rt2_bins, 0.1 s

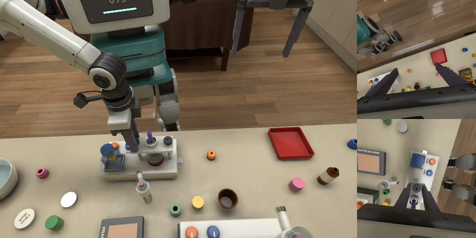R 446 -40 161, 0 0 -100, -99 16 0, 38. L 379 361 362, 0 0 -100, 40 92 0, 128. Base. Camera 819 29 663, -64 13 -76, 24 97 -4

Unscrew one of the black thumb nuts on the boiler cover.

0 128 128 128 128 128 128 214 128 128 128 128 128 128 0 128 128 128
